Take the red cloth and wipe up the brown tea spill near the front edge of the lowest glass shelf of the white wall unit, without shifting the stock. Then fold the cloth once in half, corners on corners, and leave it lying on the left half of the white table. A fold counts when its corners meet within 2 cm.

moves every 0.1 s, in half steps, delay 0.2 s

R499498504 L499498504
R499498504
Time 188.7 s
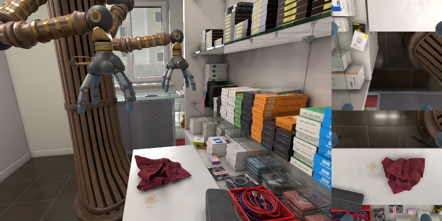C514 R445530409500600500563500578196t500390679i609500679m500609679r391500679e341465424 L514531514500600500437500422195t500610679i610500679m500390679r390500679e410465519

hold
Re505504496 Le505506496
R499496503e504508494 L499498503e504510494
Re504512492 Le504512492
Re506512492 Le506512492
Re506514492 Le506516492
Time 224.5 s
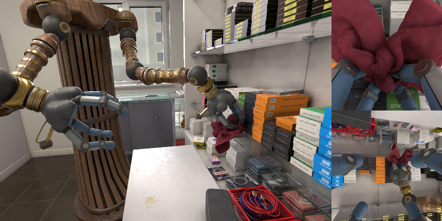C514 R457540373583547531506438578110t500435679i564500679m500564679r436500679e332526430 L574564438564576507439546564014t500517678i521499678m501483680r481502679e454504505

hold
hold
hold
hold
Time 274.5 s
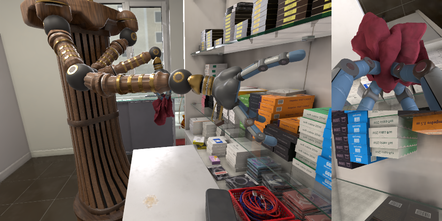C514 R574522366592514463536431563196t500364659i638500662m500638662r362500661e411507430 L495548532519598491450517585016t500518679i522499680m501483680r481503679e384511520

R519504500
R518504498
R519502500
R516502503
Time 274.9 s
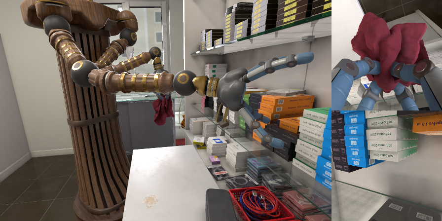C514 R578523365592514463535430562196t500364659i638500662m500638662r362500661e416503431 L495548532519598491450517585016t500518679i522499680m501483680r481503679e384511520

R515498505
R515500505
R515500507
R513500506
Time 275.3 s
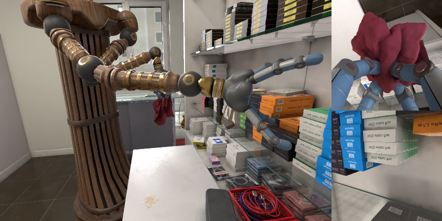C514 R581524364592514463535430562196t500364659i638500662m500638662r362500661e421499433 L495548532519598491450517585016t500518679i522499680m501483680r481503679e384511520

R511502507
R506504506
R503504508
R500504513
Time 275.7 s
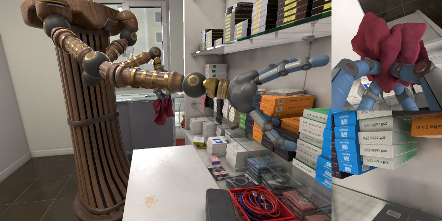C514 R585525365592514463535430562196t500364659i638500662m500638662r362500661e427495435 L495548532519598491450517585016t500518679i522499680m501483680r481503679e384511520

R499502515500502500500
R500500517
R500500519i503500498
R499500522500500500500
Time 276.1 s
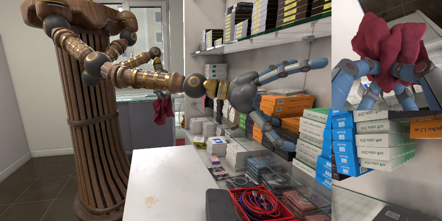C514 R585526366592514463536430562196t500364659i636500663m500638662r362500661e427496436 L495548532519598491450517585016t500518679i522499680m501483680r481503679e384511520

R497498520i504499497
R497498520
R495498521i506500496
R495498523
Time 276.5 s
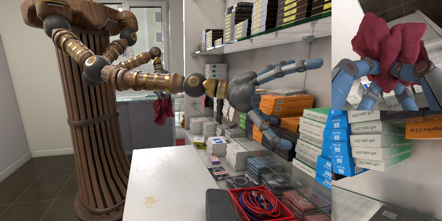C514 R585526369592514463536430562196t500364659i635500664m500638662r362500661e426499438 L495548532519598491450517585016t500518679i522499680m501483680r481503679e384511520

R495498521i507500495
R497500520
R497498516i507500494
R498498513
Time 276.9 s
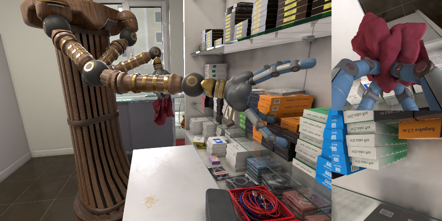C514 R584526373592514463536430562196t500364659i636499663m500638662r362500661e424503439 L495548532519598491450517585016t500518679i522499680m501483680r481503679e384511520

Ri506501495
hold
Ri506502495
Ri506502495
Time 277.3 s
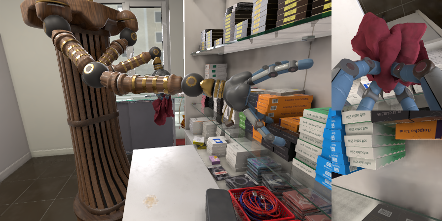C514 R584526374592514463536430562196t500364659i638499662m500638662r362500661e423505440 L495548532519598491450517585016t500518679i522499680m501483680r481503679e384511520

R500500506
R500500506
R499500509i507502495
R496500512
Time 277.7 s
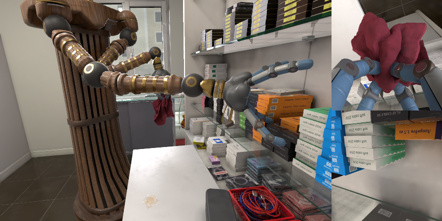C514 R584527374592514463536430562196t500364659i638500662m500638662r362500661e423505440 L495548532519598491450517585016t500518679i522499680m501483680r481503679e384511520

R497498516
R497496516i505501496
R497498516
R496498514i503501497
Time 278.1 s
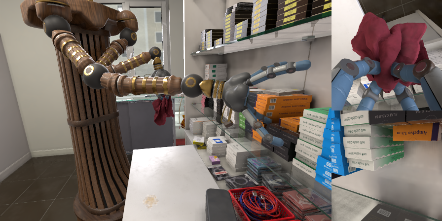C514 R584527375592514463536430562196t500364659i640500660m500638662r362500661e423507441 L495548532519598491450517585016t500518679i522499680m501483680r481503679e384511520

hold
Ri503501497
hold
hold
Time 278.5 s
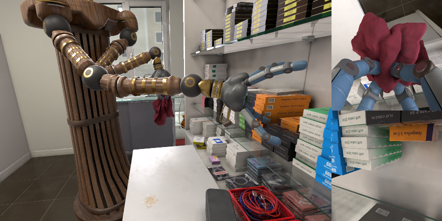C514 R584527377592514463536430562196t500364659i639500661m500638662r362500661e422509441 L495548532519598491450517585016t500518679i522499680m501483680r481503679e384511520

R499496509
R497496510
R496494508
R494492502501500497500
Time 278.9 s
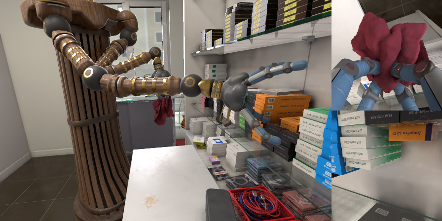C514 R584527377592514463536430562196t500364659i638500662m500638662r362500661e422509442 L495548532519598491450517585016t500518679i522499680m501483680r481503679e384511520

R488490496
R480490492
R470490494i502500498
R463490496i501499500
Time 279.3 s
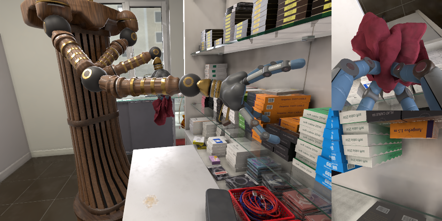C514 R582525376592513463535430562196t500364659i638501661m500638662r362500661e420510441 L495548532519598491450517585016t500518679i522499680m501483680r481503679e384511520

R466490493501498504500i500499500
R475494494503496508500
R489504493506490517500
R502510493507486525500
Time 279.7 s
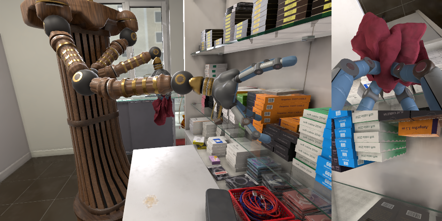C514 R575524374592515463536430561196t500364659i639500661m500638662r362500661e412513437 L495548532519598491450517585016t500518679i522499680m501483680r481503679e384511520

R504512488507486525500
R501512491506488523500e521404452
R499508490506488523500e528416471
R502504493506488523500e538426488 L499498504
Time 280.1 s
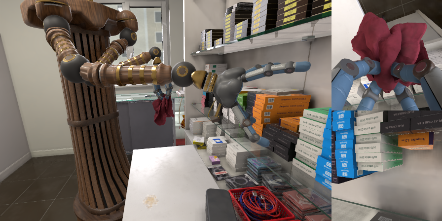C514 R575528372591531472542433561196t500364659i638500662m500638662r362500662e411498424 L495548532519598491450517585016t500518679i522499680m501483680r481503679e384511520

R502502495506490521500
R501500504505492513500
hold
hold
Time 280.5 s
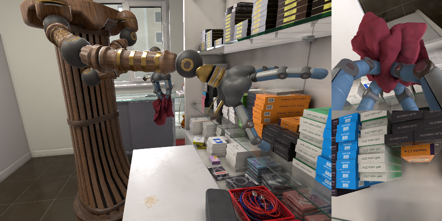C514 R576530369587545481547437562196t500364659i638500662m500638662r362500662e416484420 L495548532519598491450518585016t500518679i522499680m501483680r481503679e384511520

hold
hold
hold
hold
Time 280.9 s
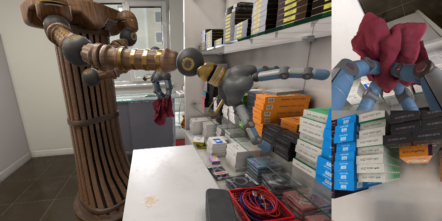C514 R576530370587546482547437562196t500364659i638500662m500638662r362500662e418483420 L495548532519598491450517585016t500518679i522499680m501483680r481503679e384511520

R496498508
hold
hold
hold
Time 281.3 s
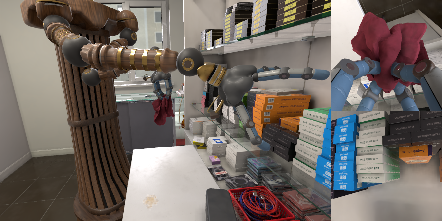C514 R576530370587546482547437562196t500364659i638500662m500638662r362500662e417483420 L495548532519598491450517585016t500518679i522499680m501483680r481503679e384511520

Rt500500501i499500501m500499501r501500501
Rt500506506i493500505m500493505r507500505
Rt500517514i483500512m500483512r517500512
Rt500523517i476500515m500476515r524500515
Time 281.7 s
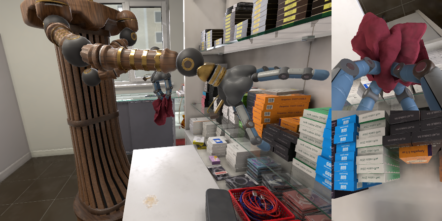C514 R576530370587546482547437562196t500364659i638500662m500638662r362500662e417483420 L495548532519598491450517585016t500518679i522499680m501483680r481503679e384511520

Rt500521513i478500512m500478512r522500512
Rt500513507r514500507
hold
hold
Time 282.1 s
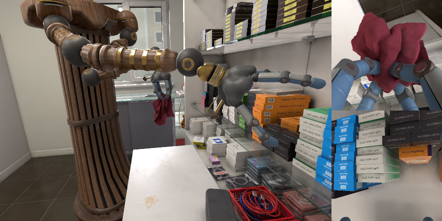C514 R576530370587546482547437562196t500389677i613500677m500613677r386500677e417483420 L495548532519598491450517585016t500518679i522499680m501483680r481503679e384511520

Rt500498500
R491496505t500503500i494500500m500494500r506500500 L498498501
R481496507498498501500t500509500i488500500m500488500r511500500 L500498494500502500500e497482484
R464498506500496500500t500511500i487500500m500488500r512500500 L500494483499504498500e495464474
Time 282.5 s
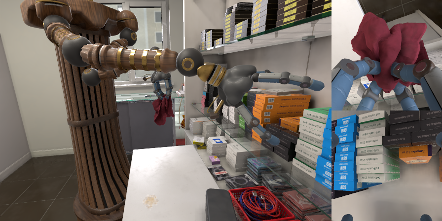C514 R576530370587546482547437562196t500391679i610500678m500610678r390500679e417483420 L495548532519598491450517585016t500518679i522499680m501483680r481503679e384511520

R441502506500492500500t500509500i488500500m500488500r511500500 L499490473497504499500e492462473
R420502507500490500500t500506500i488500500m500488500r511500500e418522461 L499486462497506497500e494472483
R405500508500488500500t500505500i487500500m500488500r511500500 L502484453497508497500
R398504511500486500500t500506500i488500500m500488500r511500500 L500484447495508498500
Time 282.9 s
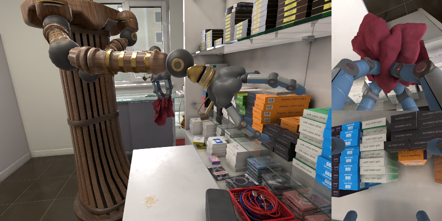C514 R566531371587547485545437564171t500404679i594500679m500594679r405500679e408486415 L495546527520598490452519586016t500518679i522499680m500482680r481503679e382505516

R398506511500484500500t500507500i487500500m500488500r511500500 L501484449495508498500
R398504511500484500500t500508500i487500500m500488500r512500500e406524480 L503484448495508498500
R400504510501484502500t500509500i488500500m500488500r512500500 L505484447494508496500
R400506510501484502500t500509500i489500500m500488500r512500500 L502484446494508496500
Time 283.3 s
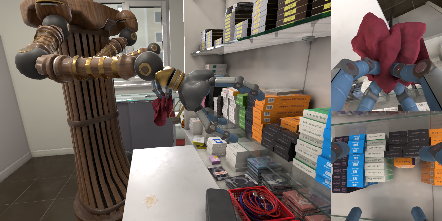C514 R544532372588547493538438568148t500412679i578500679m500579679r419500679e385492408 L495543515521597486458522588016t500518679i522499680m500482680r481503679e381502515

R398506511500484500500t500510500i495500500m500495500r511500500 L500482447495508498500
R398506513500484500500t500510500i496500500m500495500r505500500e415528507 L500482447495508498500i491501496m500511495r508497496
R401508520502482499500t500510500m500497500r504500500e423526510 L501482449494510496500i492501496m500510495
R404512528500480500500t500505500i499500500m500499500r501500500e428530517 L501482449494512496500t500495497i490502495m500512494
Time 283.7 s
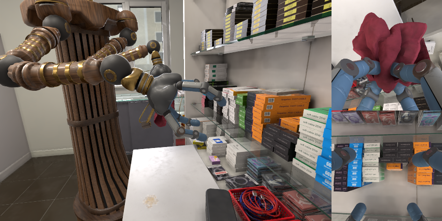C514 R522534374588547502531438572125t500424679i567500679m500568679r433500679e363498406 L496539502522596482464525590015t500518679i522499680m500482680r481503679e380500514

R406518535501478502500i493500499m500493499r507500499e434534523 L501480449492514496500t500496498i492502496m500510495
R410520539501478502500t500502500i499500500m500499500r501500500e439534526 L501478449490514497500
R411520542502478499500i499500500m500499500r501500500e442532529 L502478451490516497500
R411520542502476499500t500506499i495500500m500495500r505500499e444526528 L500478451492516496500
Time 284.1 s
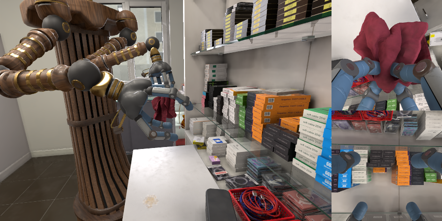C514 R501538380587547514522438576114t500431679i563500678m500563678r437500679e345504410 L496535490522594476473530591015t500517679i522498679m500482681r482503679e380497512

R409522543501476502500t500503500i501500500m500501500r499500500e447524530 L499476449492516496500
R409522543501476502500t500502500e449522529 L499476449490518497500r507497497
R409520543502478499500e451520530 L500476451490518497500
R411520542502478499500e453516529 L500478451490516497500
